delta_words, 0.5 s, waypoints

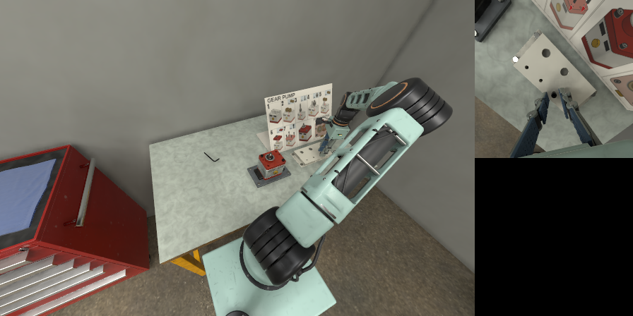R 447 608 566, 0 100 0, 12 0 99, 27. Base. Camera 662, 0 76 65, 100 0 0

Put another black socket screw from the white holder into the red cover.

R right 0 tipaway 0 close 27 B500500500
